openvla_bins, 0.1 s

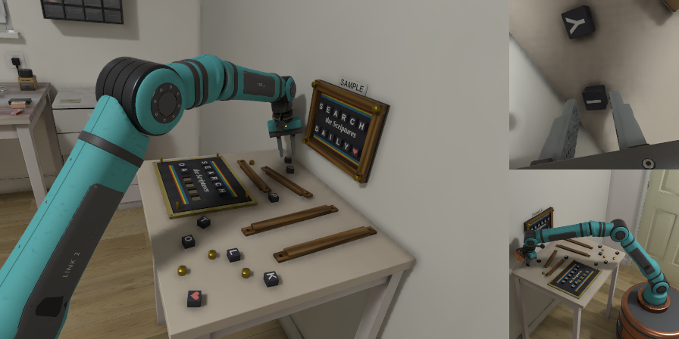R 117 -60 1095, 15 88 45, -99 15 4, 32. Camera 1246, 9 -89 -45

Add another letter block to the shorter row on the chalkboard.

129 130 129 128 128 128 74
